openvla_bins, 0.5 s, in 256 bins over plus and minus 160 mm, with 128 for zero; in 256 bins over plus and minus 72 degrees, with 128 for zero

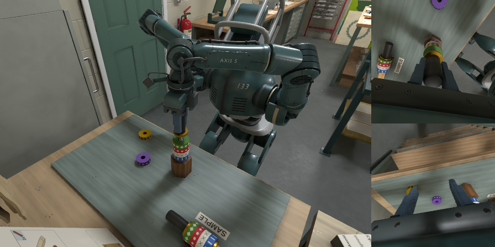R -8 -77 816, -15 89 43, 81 36 -46, 66. L -15 4 610, -1 79 62, 38 -57 73, 31. Base. Camera 1456, 0 -79 -62

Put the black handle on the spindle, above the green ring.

128 128 128 128 128 128 153 129 139 136 128 116 118 48 128 128 128
